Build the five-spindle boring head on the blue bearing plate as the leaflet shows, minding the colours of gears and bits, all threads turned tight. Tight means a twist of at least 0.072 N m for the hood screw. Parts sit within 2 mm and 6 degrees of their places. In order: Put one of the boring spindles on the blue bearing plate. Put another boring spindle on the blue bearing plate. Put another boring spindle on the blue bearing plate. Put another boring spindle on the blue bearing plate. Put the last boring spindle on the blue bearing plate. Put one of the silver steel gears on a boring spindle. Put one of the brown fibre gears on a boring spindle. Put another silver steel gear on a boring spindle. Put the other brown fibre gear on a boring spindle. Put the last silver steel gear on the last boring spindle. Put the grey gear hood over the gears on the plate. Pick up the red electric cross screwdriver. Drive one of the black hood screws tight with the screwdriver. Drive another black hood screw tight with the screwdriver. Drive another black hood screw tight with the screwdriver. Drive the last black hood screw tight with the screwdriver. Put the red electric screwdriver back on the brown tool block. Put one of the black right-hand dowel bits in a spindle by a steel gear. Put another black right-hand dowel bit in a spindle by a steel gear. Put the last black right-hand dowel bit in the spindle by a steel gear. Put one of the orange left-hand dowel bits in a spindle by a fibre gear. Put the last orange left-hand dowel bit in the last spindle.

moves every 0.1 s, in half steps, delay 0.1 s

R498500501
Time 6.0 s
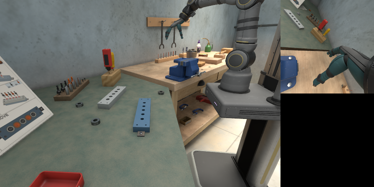C523 R555509502500600500401500517081t513490603i520589604m505590605e621470434

hold
Ri501500500
Rm501500500
Ri502500500m502500500
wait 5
B500505500
B499514500
B498523500
B498523500
hold
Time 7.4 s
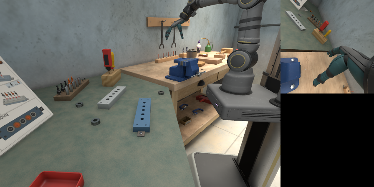C523 R554509496500600500401500517081t513490603i520589604m505590605e620470429

hold
hold
hold
hold
hold
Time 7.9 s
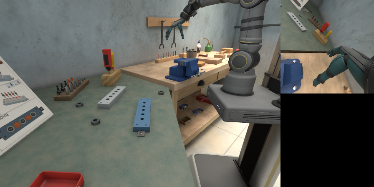C523 R554509494500600500401500517081t513490603i520589604m505590605e620470426

R499490503e500490500
R499472503e500472500
R498454501e500456500
R498440501e500448500
R498436501e500448500
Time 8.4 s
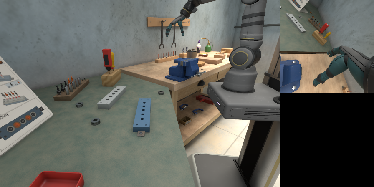C523 R554504494500600500401500517081t513490603i520589604m505590605e620466426

R500442500e500448500
R500448500e500448500
R500454500e500448500
R498464501e500452500
hold
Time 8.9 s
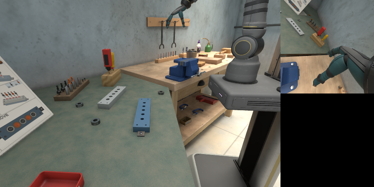C523 R554493494500600500401500517081t513490603i520589604m505590605e620455426

hold
hold
hold
hold
hold
B504504501
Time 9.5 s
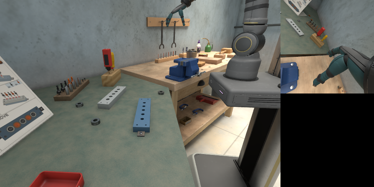C523 R554490494500600500401500517081t513490603i520589604m505590605e620451426

B514513502
B526524504
B536532506
B541537507
B540536507
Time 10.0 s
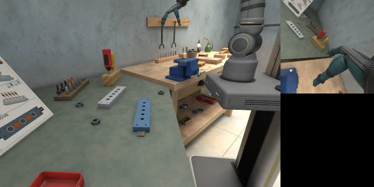C523 R543490487500600500401500515081t513490603i520589604m505590605e610451419

B534531506
B524522505
B512511502
hold
B500500500
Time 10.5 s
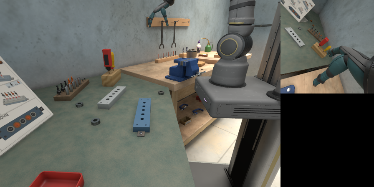C523 R525490474500600500401500514081t513490603i520589604m505590605e593451408

B501501500
B503502501
B503503501
B504503501
B504504500
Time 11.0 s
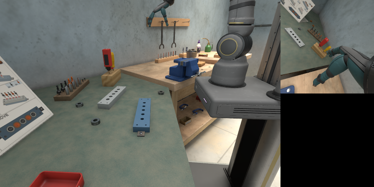C523 R525490474500600500401500514081t513490603i520589604m505590605e592451407

B505505501
B506505501
B507506501
B507506501
B507507501
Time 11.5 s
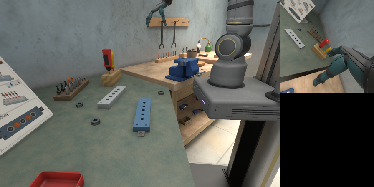C523 R522490471500600500401500513081t513490603i520589604m505590605e589451405

B508507501
B508507501
B508507502
B508508502
B509508502
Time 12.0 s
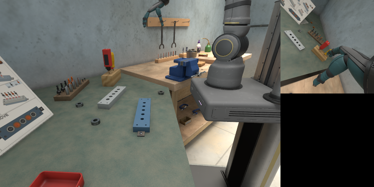C523 R517490468500600500401500513081t513490603i520589604m505590605e585451402

B509508501
B509507501
B509508501
B508508502
R498500501 B508508502
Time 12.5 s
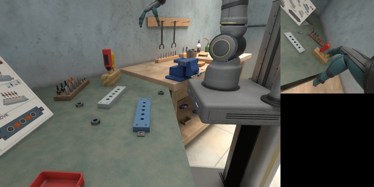C523 R512490464500600500401500512081t513490603i520589604m505590605e580451399

B508507502
B508507501
B507506501
B507506501
B506506501
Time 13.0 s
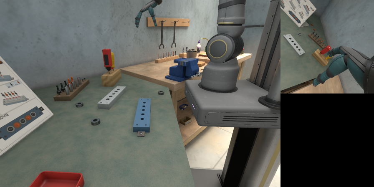C523 R507490461500600500401500512081t513490603i520589604m505590605e576451396

B506505501
B505504501
B505504501
B504504501
B503503500
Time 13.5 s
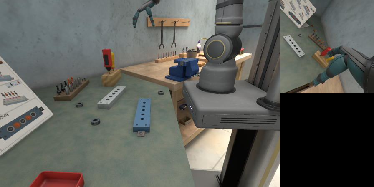C523 R503490458500600500401500512081t513490603i520589604m505590605e573451393

B502502500
B502502500
hold
hold
hold
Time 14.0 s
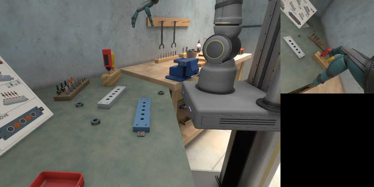C523 R502490457500600500401500511081t513490603i520589604m505590605e571451392

hold
hold
hold
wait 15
B499508502
B498523504
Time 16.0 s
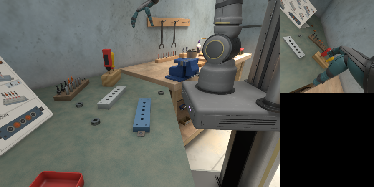C523 R502490457500600500401500511081t513490603i520589604m505590605e571451392

B496536506
B496540507
B497532506
B500517504
B509505501
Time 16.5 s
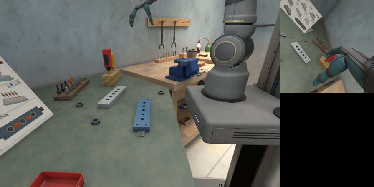C523 R501490439500600500400500509081t513490603i520589604m505590605e571451377

B523501500
B534503500
B535504500
B524503500
hold
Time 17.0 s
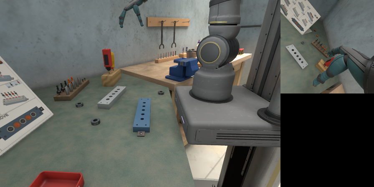C523 R487491439500600500400500509081t513490603i520589604m505590605e560451376

hold
hold
hold
hold
R488506498t500505501i500492501m500494500
